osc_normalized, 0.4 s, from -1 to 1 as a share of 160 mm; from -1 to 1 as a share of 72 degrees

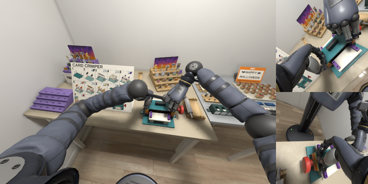R 494 -96 113, 0 0 -100, -84 54 0, 22, tips 16 28 124, 24 66 125, 6 65 124, -10 41 57, -22 40 52. L 477 52 113, 0 -1 -100, -99 14 0, 24, tips 15 -27 125, 24 -66 125, 7 -65 125, -10 -41 57, -22 -40 52. Base. Camera 132 21 522, 72 18 -67, 25 -97 0

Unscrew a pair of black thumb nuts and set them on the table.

[-0.001, -0.002, -0.004, 0.003, 0.002, -0.652, 0.40, 0.003, -0.010, 0.000, 0.000, 0.008, 0.001, 0.000, 0.016, 0.000, 0.001, -0.005, 0.013, 0.005, -0.006, 0.012, -0.004, -0.001, 0.000, 0.000, 0.000, -0.653, 0.38, -0.003, 0.020, -0.004, 0.000, -0.004, 0.006, 0.000, -0.010, -0.001, 0.001, 0.003, 0.017, 0.002, 0.002, 0.017, 0.000, 0.000, 0.000]
